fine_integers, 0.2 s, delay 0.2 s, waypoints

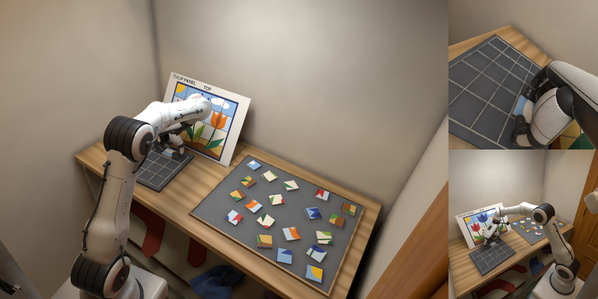R 630 148 21, -5 0 -100, 8 100 0, 25, tips 23 34 155, 24 96 156, 9 64 89, -14 60 80, -31 60 72. Base. Camera -213 -435 858, 73 28 -62, 39 -92 4
62951,14811,2124,-1164,-30844,18,2530,2327,3363,15509,2388,9628,15650,920,6419,8901,-1405,6011,7969,-3111,5960,7237,0,0,0

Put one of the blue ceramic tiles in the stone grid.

62991,14755,2106,-1208,-30927,-74,2671,2315,3208,15509,2399,9732,15653,930,6361,8933,-1396,5949,7951,-3055,5962,7247,-6,31,0
